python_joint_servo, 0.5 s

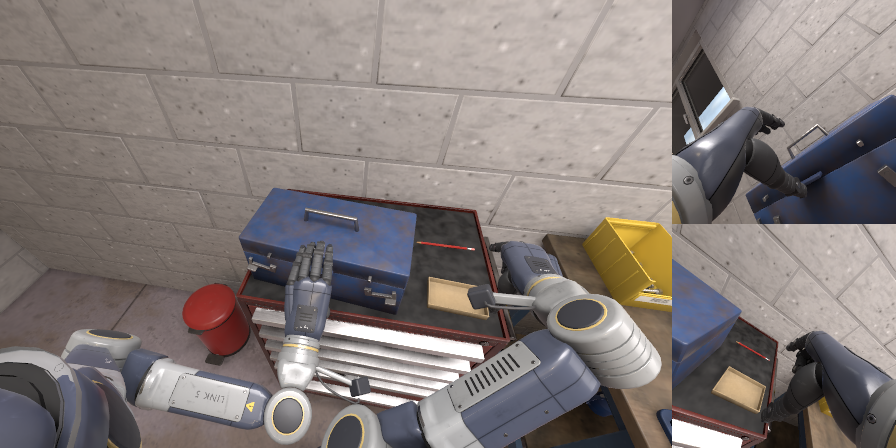R joints -64 44 83 134 -12 -84 -42, 454 -222 229, 36 -1 -93, 93 -6 36, 71, tips 15 -12 123, 15 104 124, 6 44 74, -10 40 66, -21 39 59. L joints 56 43 -141 116 -77 -94 94, 423 94 199, 91 8 -41, -41 4 -91, 96, tips 15 11 123, 21 -100 126, 4 -106 126, -13 -103 122, -28 -104 103. Torso joints 761. Camera 113 15 664, 69 12 -71, 17 -98 0
right.servo_j([-1.110, 0.761, 1.453, 2.346, -0.213, -1.458, -0.727])
right.gripper.move(0.071)
right.move_thumb(0.015, -0.012, 0.123)
right.move_index(0.015, 0.104, 0.124)
right.move_middle(0.006, 0.044, 0.074)
right.move_ring(-0.010, 0.040, 0.066)
right.move_little(-0.021, 0.039, 0.059)
left.servo_j([0.977, 0.752, -2.469, 2.021, -1.344, -1.632, 1.649])
left.gripper.move(0.096)
left.move_thumb(0.015, 0.011, 0.123)
left.move_index(0.021, -0.100, 0.126)
left.move_middle(0.004, -0.106, 0.126)
left.move_ring(-0.013, -0.103, 0.122)
left.move_little(-0.028, -0.104, 0.103)
torso.move(0.761)

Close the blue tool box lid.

right.gripper.move(0.070)
right.move_thumb(0.015, -0.012, 0.122)
right.move_index(0.016, 0.105, 0.124)
right.move_little(-0.022, 0.039, 0.059)
left.servo_j([0.934, 0.702, -2.329, 2.191, -1.206, -1.573, 1.401])
left.gripper.move(0.095)
left.move_thumb(0.015, 0.012, 0.123)
left.move_index(0.021, -0.105, 0.124)
left.move_middle(0.004, -0.107, 0.126)
left.move_ring(-0.013, -0.106, 0.121)
left.move_little(-0.028, -0.105, 0.102)
